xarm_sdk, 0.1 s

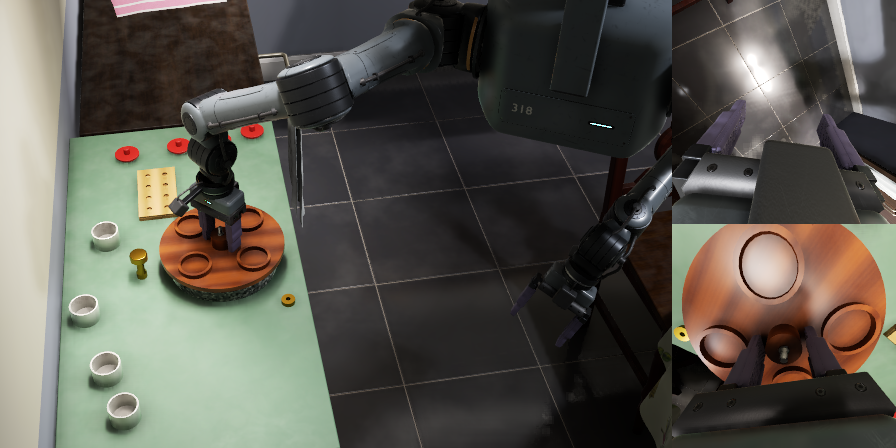R 282 -574 928, 0 0 -100, -24 -97 0, 52. L 161 34 789, 26 -38 -89, -15 -92 35, 94. Base. Camera 1464 86 2193, -69 -25 -68, -34 94 0
right.set_servo_cartesian([281.5, -574.1, 927.7, -179.9, -0.1, -14.1])
right.set_gripper_position(466)
left.set_servo_cartesian([161.4, 34.1, 788.8, 158.2, -17.6, -2.5])
left.set_gripper_position(850)
base.move(0.0, 0.0, 0.0)

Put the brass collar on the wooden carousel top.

right.set_servo_cartesian([281.5, -574.1, 941.9, -180.0, -0.1, -14.1])
left.set_servo_cartesian([161.6, 34.3, 788.8, 158.2, -17.6, -2.5])
